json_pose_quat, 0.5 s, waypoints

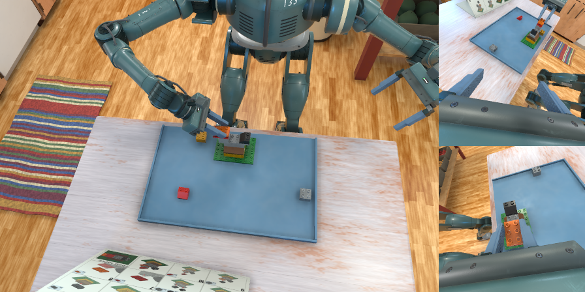R 451 -90 887, -2 74 -67, 100 2 -1, 31. L 380 348 977, 33 -69 -64, -90 -44 1, 110. Base. Camera 974 49 1735, -48 -14 -87, -18 98 -6
{"right": {"position": [0.451, -0.090, 0.887], "rotation": [0.290, -0.642, -0.652, -0.280], "gripper": 0.031}, "left": {"position": [0.380, 0.348, 0.977], "rotation": [0.228, 0.769, -0.479, 0.357], "gripper": 0.110}, "base": [0.000, 0.000, 0.000]}

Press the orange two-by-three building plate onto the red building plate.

{"right": {"position": [0.451, -0.090, 0.881], "rotation": [0.291, -0.640, -0.654, -0.279], "gripper": 0.000}, "left": {"position": [0.380, 0.348, 0.978]}}
